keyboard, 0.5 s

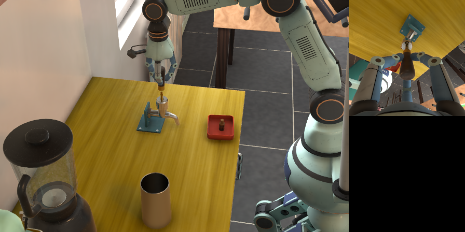R -56 808 1199, 1 100 0, 12 0 99, 17, tips 0 -16 146, 14 9 146, -15 9 146. Base. Camera 1906, -1 63 78, 100 1 0

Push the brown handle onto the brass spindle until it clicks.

> f5 s1 x15
